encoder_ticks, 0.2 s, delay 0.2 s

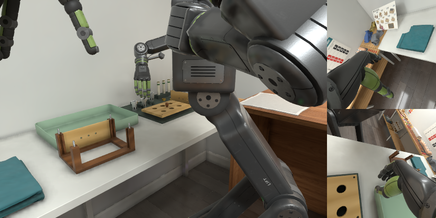R joints 77 81 -94 112 119 -71 -88, 309 -300 903, 0 -1 -100, -33 94 -1, 23, tips 15 28 125, 21 66 126, 4 66 125, -12 66 121, -28 69 109. L joints 103 121 -53 128 99 -100 26, 202 480 1175, -1 0 -100, -94 -34 1, 96, tips 15 12 123, 21 -106 124, 4 -106 125, -13 -107 122, -28 -104 102. Torso joints 434. Base. Camera -26 768 1192, 22 -92 -31, -97 -22 -3
2925,2965,981,3327,3405,1246,1052,23,15,28,125,21,66,126,4,66,125,-12,66,121,-28,69,109,3225,3428,1448,3503,3170,914,2344,96,15,12,123,21,-106,124,4,-106,125,-13,-107,122,-28,-104,102,434,0,0,2048

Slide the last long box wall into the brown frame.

2878,3150,979,3305,3453,1260,957,24,15,27,125,21,66,126,4,66,125,-12,66,121,-28,69,109,3224,3428,1447,3503,3169,914,2344,96,15,12,123,21,-106,124,4,-106,125,-13,-107,122,-28,-104,102,435,0,0,2048
